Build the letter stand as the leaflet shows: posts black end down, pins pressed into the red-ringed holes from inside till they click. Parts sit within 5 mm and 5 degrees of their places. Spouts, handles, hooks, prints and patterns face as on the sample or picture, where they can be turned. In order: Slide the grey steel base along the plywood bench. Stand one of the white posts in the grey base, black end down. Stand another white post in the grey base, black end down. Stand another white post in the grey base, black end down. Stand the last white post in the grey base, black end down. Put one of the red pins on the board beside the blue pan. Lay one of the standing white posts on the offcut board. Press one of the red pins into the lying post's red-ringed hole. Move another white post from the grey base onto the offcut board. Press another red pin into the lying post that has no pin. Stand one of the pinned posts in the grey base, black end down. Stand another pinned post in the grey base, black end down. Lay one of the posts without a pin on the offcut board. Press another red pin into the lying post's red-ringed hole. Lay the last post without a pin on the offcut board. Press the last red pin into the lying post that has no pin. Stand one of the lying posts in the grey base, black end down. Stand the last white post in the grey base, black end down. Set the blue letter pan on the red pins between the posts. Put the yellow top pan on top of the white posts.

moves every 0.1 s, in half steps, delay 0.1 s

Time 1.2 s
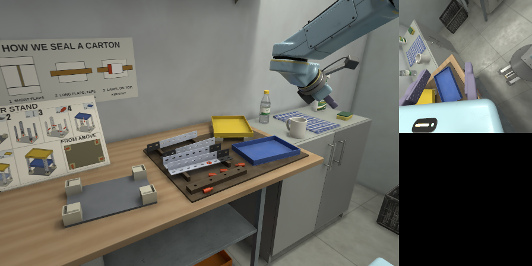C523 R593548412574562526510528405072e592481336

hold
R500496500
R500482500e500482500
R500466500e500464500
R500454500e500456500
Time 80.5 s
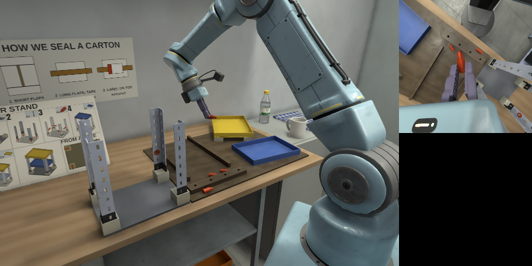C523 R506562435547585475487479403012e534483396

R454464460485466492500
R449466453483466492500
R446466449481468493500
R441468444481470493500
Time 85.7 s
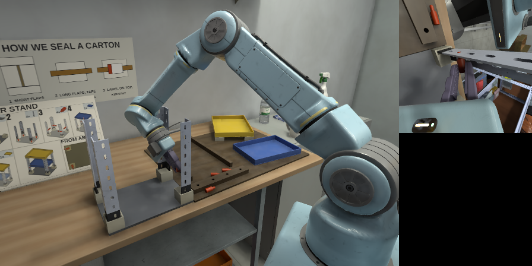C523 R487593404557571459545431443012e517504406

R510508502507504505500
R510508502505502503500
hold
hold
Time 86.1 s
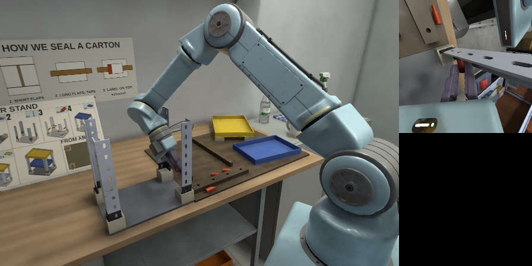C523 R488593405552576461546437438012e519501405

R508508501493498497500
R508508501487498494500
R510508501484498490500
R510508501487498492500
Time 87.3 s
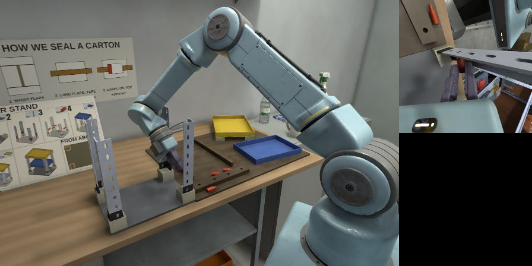C523 R489593404554574460546435439012e519501405

hold
hold
R510510502495498497500
R510510502489498494500
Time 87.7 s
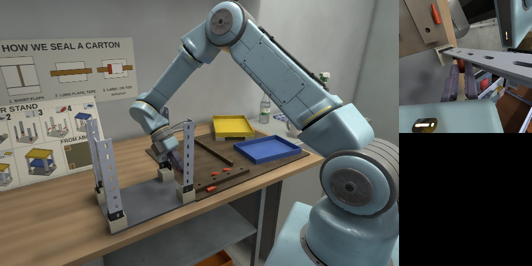C523 R489593404552577462546437437012e520500405

R510510501487498492500
R512510500489498494500
R512510500493498495500
R510510501496500499500
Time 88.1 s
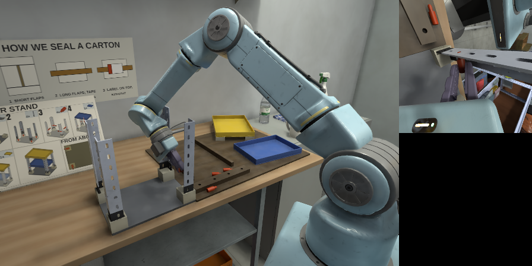C523 R489593405557570457544430443012e518504407

hold
hold
R506510499499498496500
R506510499503494492500
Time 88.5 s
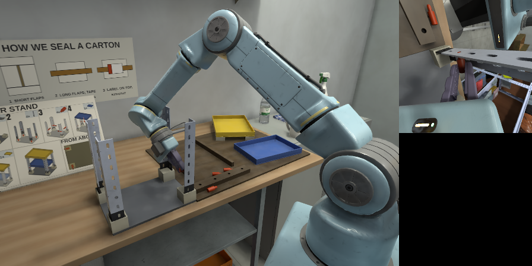C523 R490593405557570457544430444012e518504407

R502508500506488487500
R500506500508484483500
R498504500508486485500
R498502500505490491500
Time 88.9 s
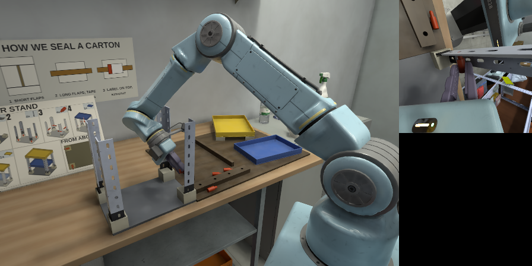C523 R489593404567565464541427444012e513506404

R498500500501494496500
hold
hold
hold
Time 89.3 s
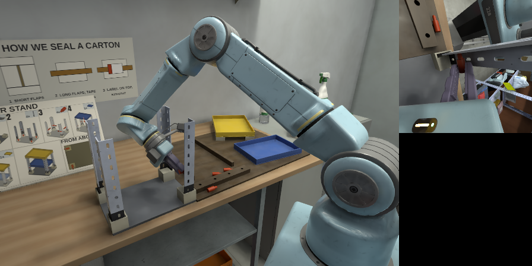C523 R489594404571563468540427445012e510508403

R502500502504500501500
R505500503507502505500
R507500503509502509500
R509500505514500510500
R509500505513500508500
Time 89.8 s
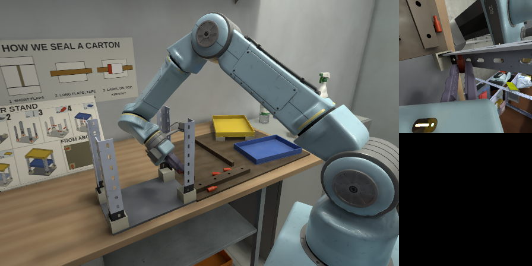C523 R490594404568568471543432440012e513504402

R509500505509500507500
hold
hold
R507502505
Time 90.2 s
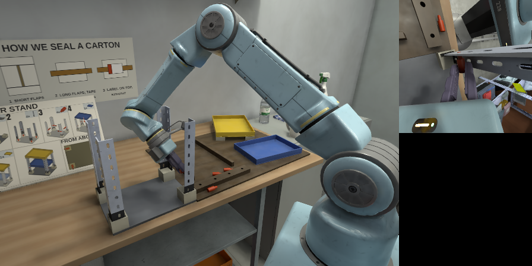C523 R490594404564573475546437437012e514501401

hold
R507502505500502498500
R505500507496508499500
R505500507494514499500
R507502507497510490500
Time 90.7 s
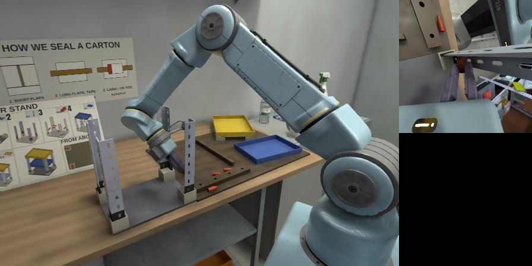C523 R490593405563572470543436437012e515502403

R507504505499500480500
R504504501497490480500
R504502499494484487500
R506500499492484497500
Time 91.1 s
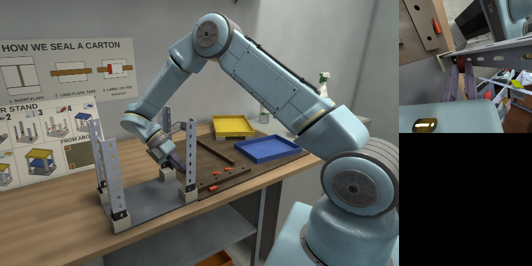C523 R490594405570564469537430438012e511506402

R506498501489488506500
R504498501490494512500
R505498503492500511500
R503498504491508509500
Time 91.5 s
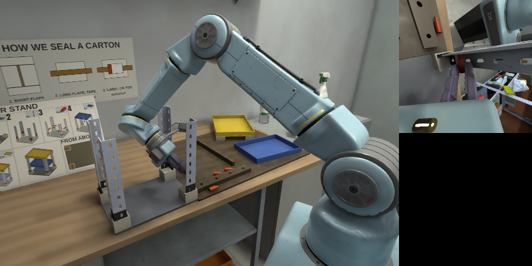C523 R491594405571564471543427447012e512506403

R503498506495514507500
R503500506502514500500
R503502504509510491500
R502504502509500491500
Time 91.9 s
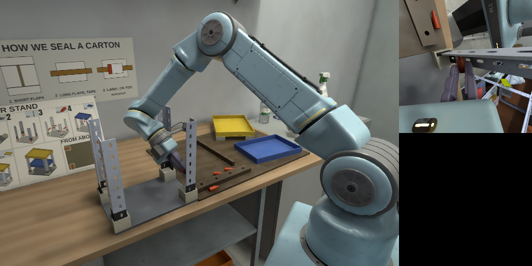C523 R491593405566566463541428445012e514506405

R504502501505490495500
hold
hold
hold
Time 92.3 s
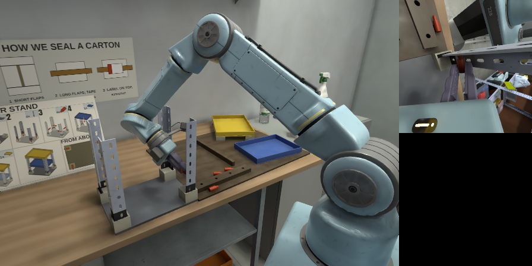C523 R491594405569565468541428444012e512506403

R502500500
R500500498
hold
R500500500
